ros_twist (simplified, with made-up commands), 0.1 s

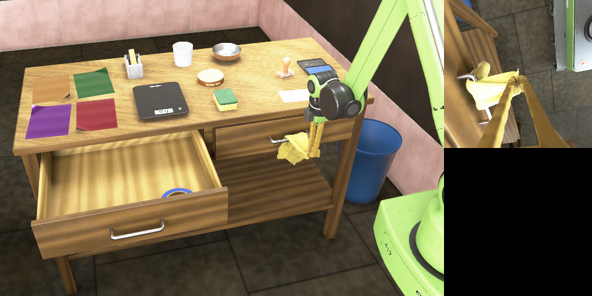R 109 -579 73, -1 -1 -100, 0 100 -1, 2. Camera 726 498 999, -21 -77 -61, -96 26 1

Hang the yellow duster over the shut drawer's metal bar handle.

twist: {linear: {x: 0.006, y: -0.014, z: -0.138}, angular: {x: 0.00, y: 0.00, z: 0.00}}
gripper: {position: 0.000}
